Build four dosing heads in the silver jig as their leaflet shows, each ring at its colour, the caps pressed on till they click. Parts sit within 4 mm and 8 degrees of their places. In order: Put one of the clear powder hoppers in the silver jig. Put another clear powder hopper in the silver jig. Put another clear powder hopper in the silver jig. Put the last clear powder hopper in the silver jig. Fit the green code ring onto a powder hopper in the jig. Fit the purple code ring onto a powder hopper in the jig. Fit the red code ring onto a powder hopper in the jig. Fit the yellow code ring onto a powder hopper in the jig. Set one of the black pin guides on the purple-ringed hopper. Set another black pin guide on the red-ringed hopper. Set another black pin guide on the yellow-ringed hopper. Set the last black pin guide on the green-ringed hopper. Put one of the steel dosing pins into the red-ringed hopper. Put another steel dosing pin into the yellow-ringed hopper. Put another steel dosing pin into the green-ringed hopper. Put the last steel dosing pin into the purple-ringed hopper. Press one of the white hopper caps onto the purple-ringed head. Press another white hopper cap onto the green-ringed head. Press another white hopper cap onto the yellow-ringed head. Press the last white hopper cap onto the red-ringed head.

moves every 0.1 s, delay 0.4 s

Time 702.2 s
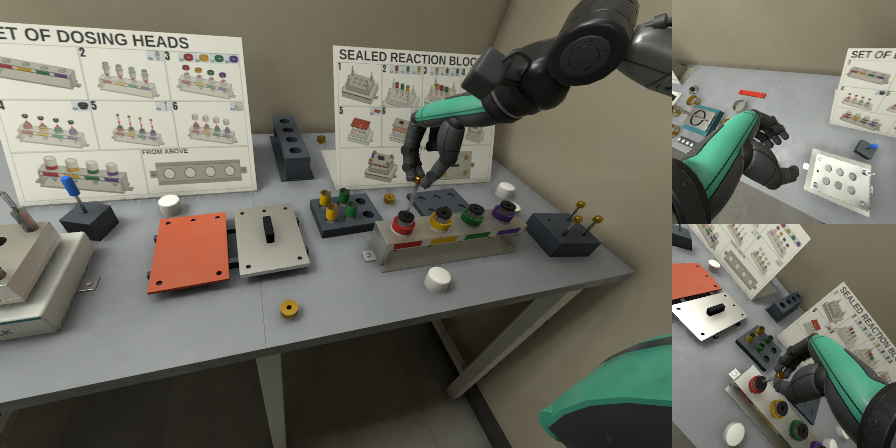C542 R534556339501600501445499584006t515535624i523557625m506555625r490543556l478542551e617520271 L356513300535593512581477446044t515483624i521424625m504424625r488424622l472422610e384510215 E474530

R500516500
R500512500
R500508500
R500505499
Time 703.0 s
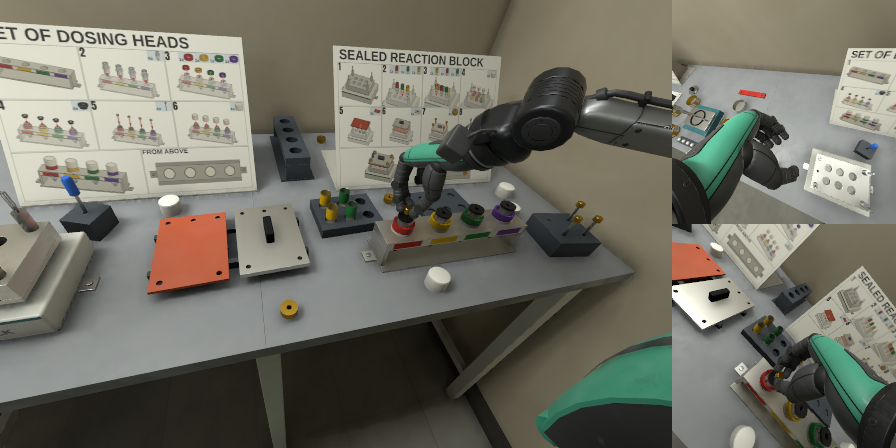C542 R534570339501600501445499584006t515535624i524557625m506556625r490543556l478542551e617518270 L356513300535593512581477446044t515483624i521424625m504424625r488424622l472422610e384510215 E474530

Rt500499500i500499500m500499500
Ri500501500m500501500
Rt500499500i500502500m500502500
Rt500499500i500503500m500503500
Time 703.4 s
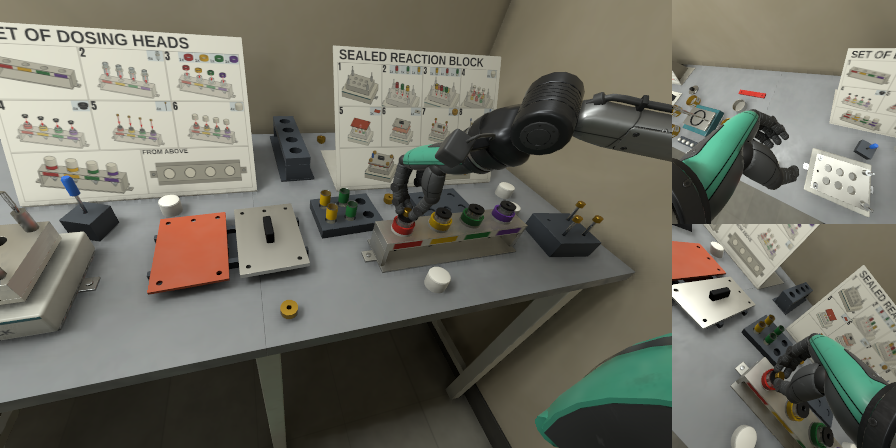C542 R534571339501600501445499584006t515535624i524557625m506556625r490543556l478542551e617518270 L356513300535593512581477446044t515483624i521424625m504424625r488424622l472422610e384510215 E474530

Rt500497500i500503500m500503500
Rt500493500i500508500m500509500r500498503l501498502
Rt500494500r500499503l500499503
Rr500498506l501498505
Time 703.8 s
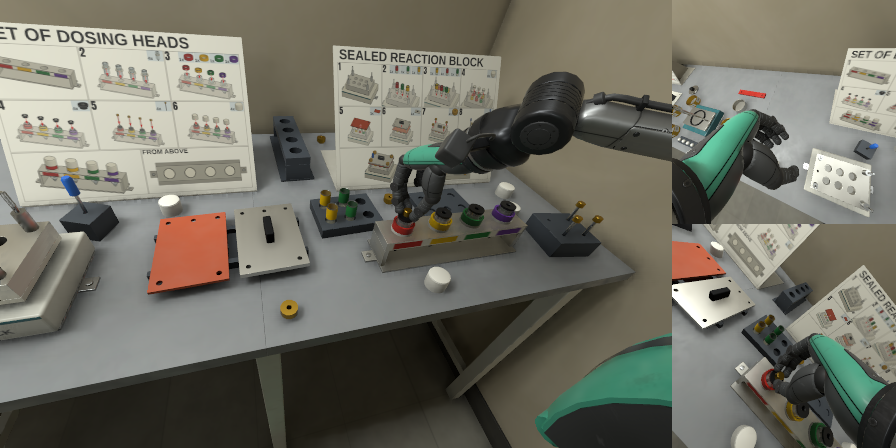C542 R534571339501600501445499584009t515533624i524558625m506557625r490543556l478542551e617518270 L356513300535593512581477446044t515483624i521424625m504424625r488424622l472422610e384510215 E474530

Rl500499504
hold
Rr500500502l500500502
Rr500500502
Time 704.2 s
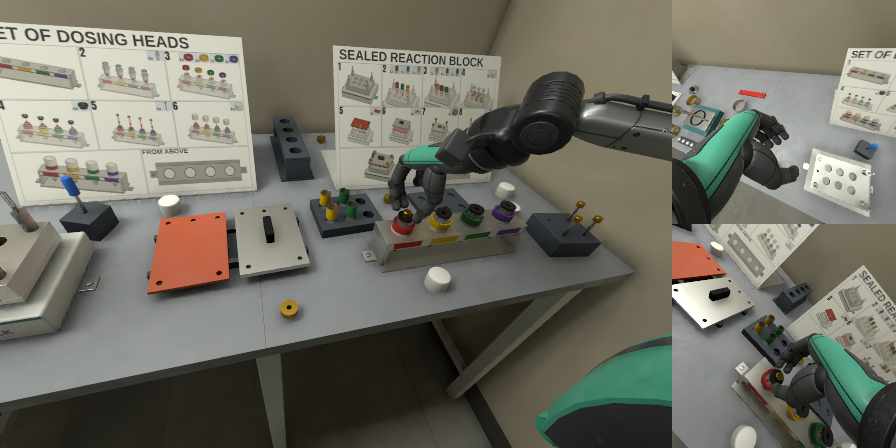C542 R534570339501600501445499584024t515527624i524566625m506566625r490542559l478541553e617518270 L356513300535593512581477446044t515483624i521424625m504424625r488424622l472422610e384510215 E474530

Rr500500502l501500502
Rr500500502
hold
R500498500
R500495500
R500491500r500499501
R500488500
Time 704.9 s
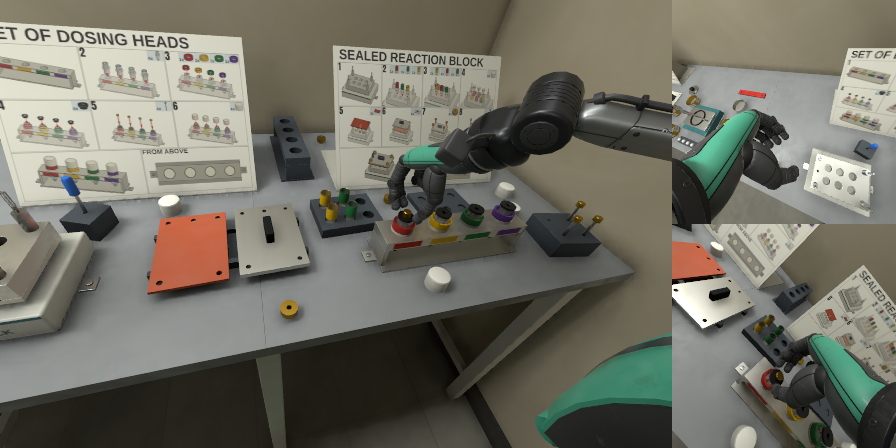C542 R534570339501600501445499584025t515526624i524567625m506567625r490541565l479540559e617518270 L356513300535593512581477446044t515483624i521424625m504424625r488424622l472422610e384510215 E474530

R504485500
R511483501500501500500
R523484503500502500500
R536488504500502500500
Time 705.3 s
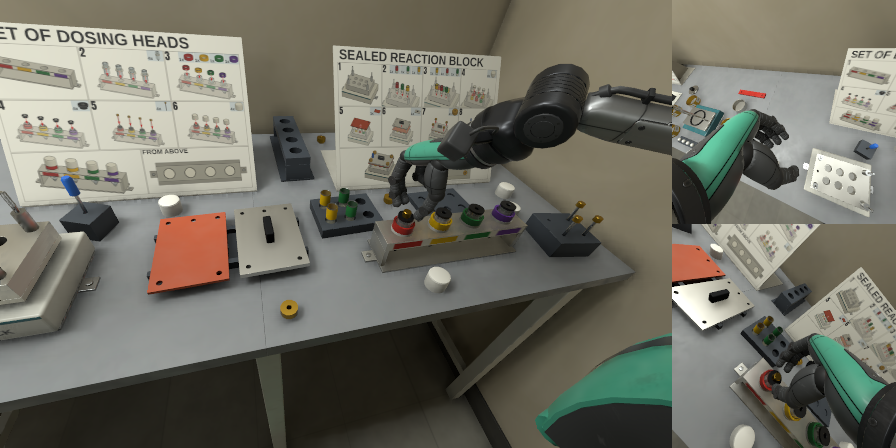C542 R534568339501600501445499584025t515526624i524567625m506567625r490540566l479540559e617518270 L356513300535593512581477446044t515483624i521424625m504424625r488424622l472422610e384510215 E474530

R546493506500502500500
R552497507500503500500
R553500507500503500500
R553502507500503500500
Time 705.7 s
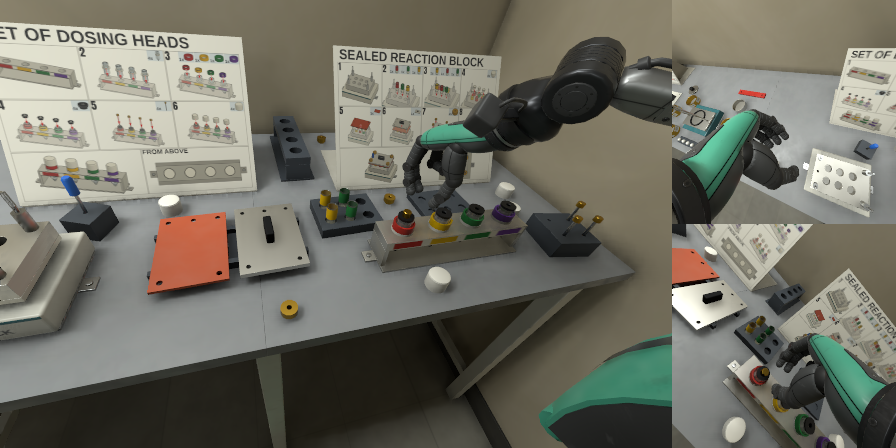C542 R540562340501600501446499584025t515526624i524567625m506567625r490540566l479540559e618515266 L356513300535593512581477446044t515483624i521424625m504424625r488424622l472422610e384510215 E474530

R553503507499503500500
R553504507499503500500
R553504506
R553505506500502500500
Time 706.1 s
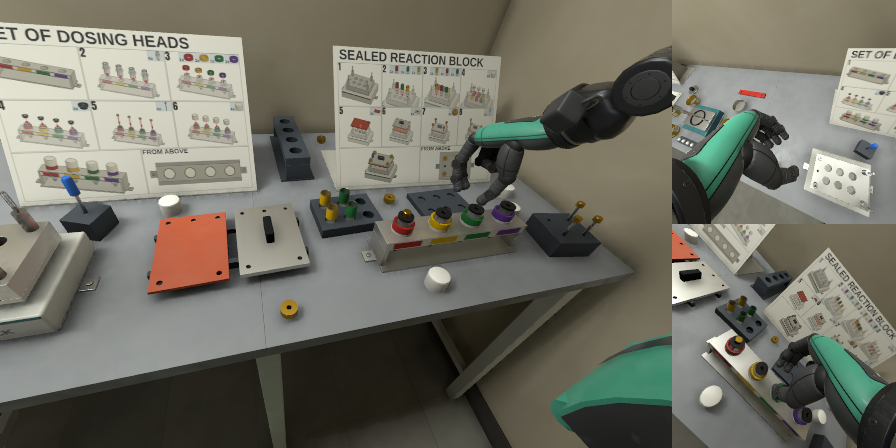C542 R561561343500600502450499586025t515526624i524567625m506567625r490540566l479540559e619510252 L356513300535593512581477446044t515483624i521424625m504424625r488424622l472422610e384510215 E474530

R553505507500503499500
R553506507500503499500
R552506507500503500500
R551507507500503500500
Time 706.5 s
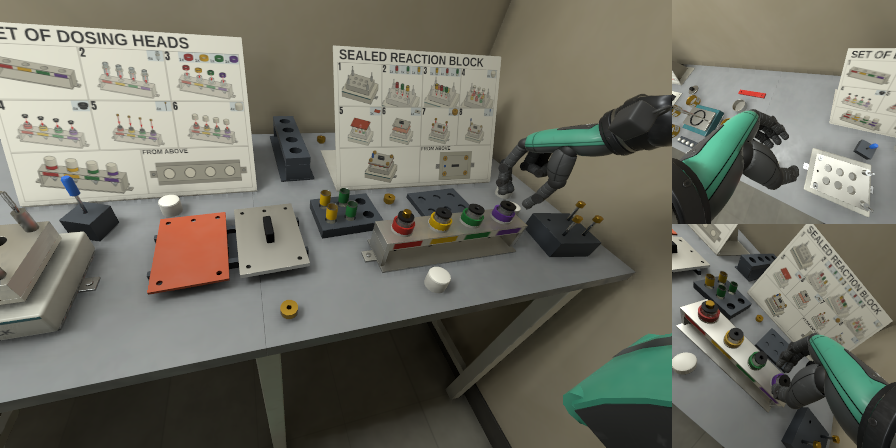C542 R582563346500600501453499588025t515526624i524567625m506567625r490540566l479540559e620511246 L356513300535593512581477446044t515483624i521424625m504424625r488424622l472422610e384510215 E474530

R547508506499503500500
R540508505499503500500
R530508504500503500500
R520508503
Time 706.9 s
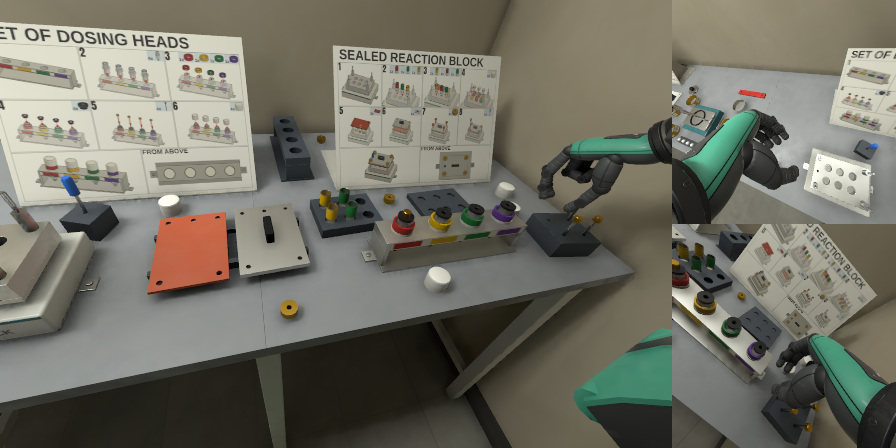C542 R603565349500600501456499590025t515526624i524567625m506567625r490540566l479540559e621514244 L356513300535593512581477446044t515483624i521424625m504424625r488424622l472422610e384510215 E474530

R510507501500501499500
hold
hold
hold
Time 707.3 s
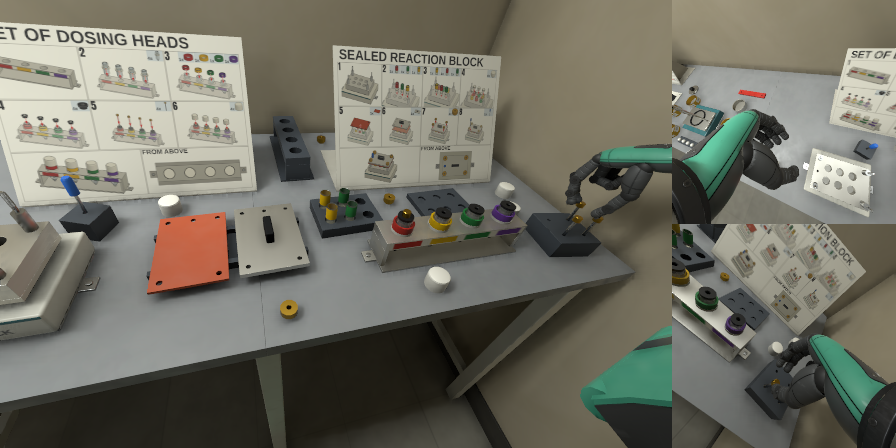C542 R618569351499600500460500592025t515526624i524567625m506567625r490540566l479540559e622518247 L356513300535593512581477446044t515483624i521424625m504424625r488424622l472422610e384510215 E474530

R500501500
R500503500
R500507499
R500510499
R500511499
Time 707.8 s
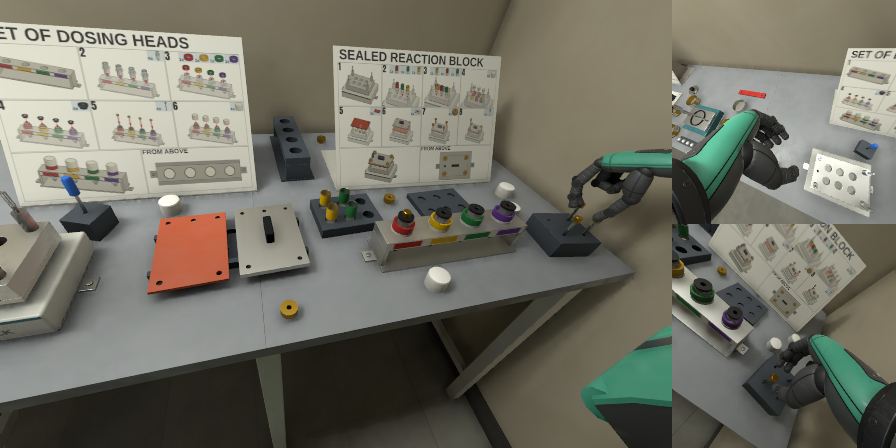C542 R620570351500600500460500592025t515526624i524567625m506567625r490540566l479540559e622518247 L356513300535593512581477446044t515483624i521424625m504424625r488424622l472422610e384510215 E474530

R500510500
R500506500
R500503500
hold
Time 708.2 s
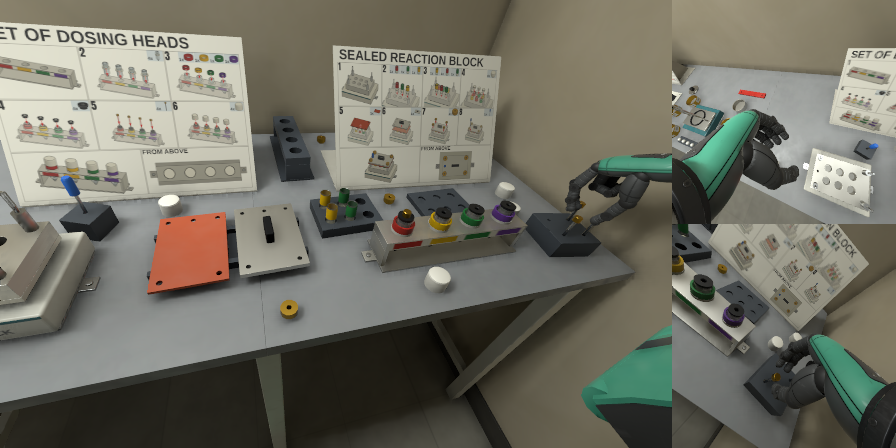C542 R620573351500600500460500592025t515526624i524567625m506567625r490540566l479540559e622519247 L356513300535593512581477446044t515483624i521424625m504424625r488424622l472422610e384510215 E474530

Rt500503500i500497500m500497500
Rt500506500i500495500m500495500
Rm500495500
Rt500505500i500495500m500495500
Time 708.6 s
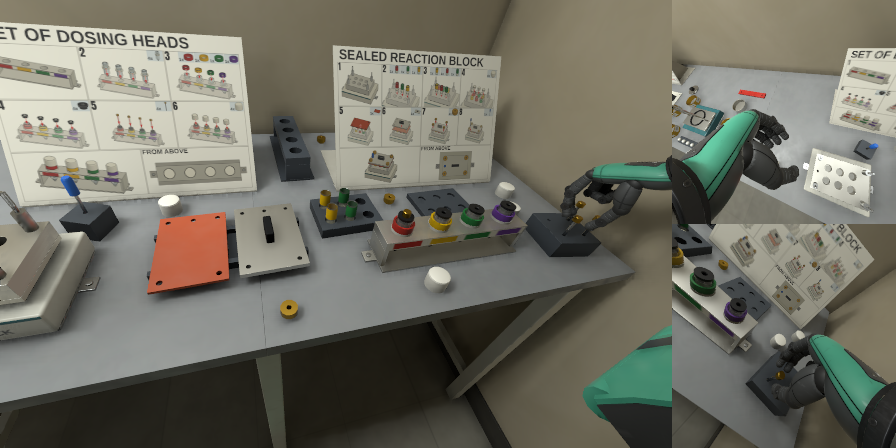C542 R620576351500600500460500592025t515526624i524567625m506567625r490540566l479540559e622519247 L356513300535593512581477446044t515483624i521424625m504424625r488424622l472422610e384510215 E474530

Rt500505500i500495500m500495500
Rt500505500i500495500m500495500
Rt500505500i499495500m500494500
Rt500500499i499494500m500499500
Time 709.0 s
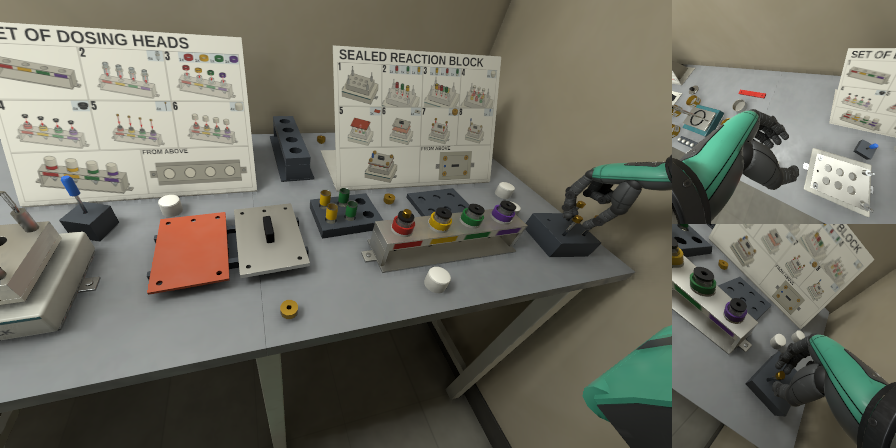C542 R620576351500600500460500592016t515531625i524563625m506562626r490540566l479540559e622519248 L356513300535593512581477446044t515483624i521424625m504424625r488424622l472422610e384510215 E474530

Rt500504498i499498499m500498498
Rt501509497i499498498m500497497r500501498l500500499
Ri500499499m500497499r500500497l500500497
Rt501508498r500500497
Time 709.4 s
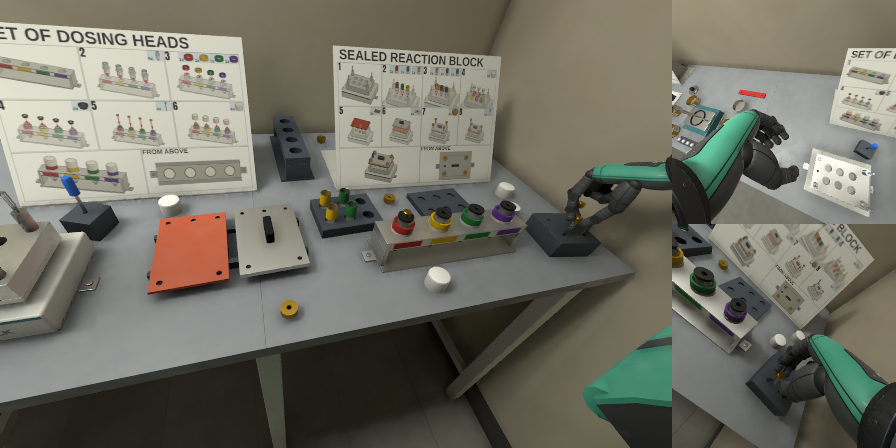C542 R620576351500600500460500592007t515535625i524557626m506557626r490540566l479540559e622519248 L356513300535593512581477446044t515483624i521424625m504424625r488424622l472422610e384510215 E474530

Rr500500497l501500498
Rt500506499i499496499m500496498r500500497l501501498
hold
Rr500501497l500500498
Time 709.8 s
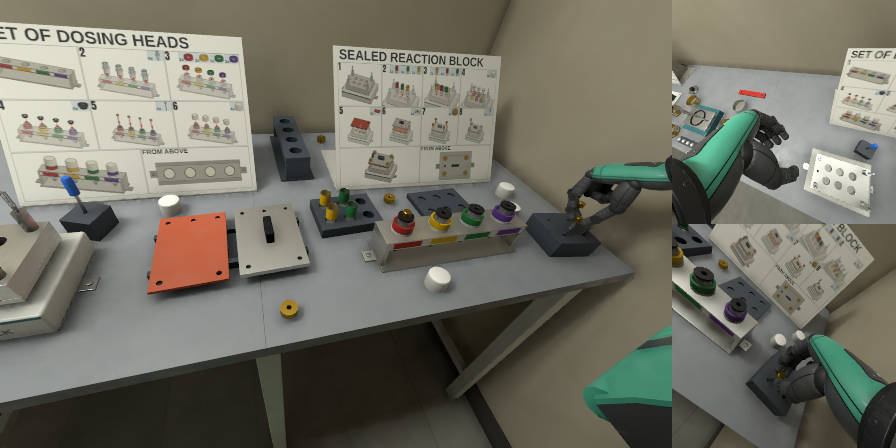C542 R620576351500600500460500592006t515536624i524557625m506557625r490540565l479540558e622519247 L356513300535593512581477446044t515483624i521424625m504424625r488424622l472422610e384510215 E474530

R500497500
R500493500
R500488500t500507498r499501499l500501499
R500483499
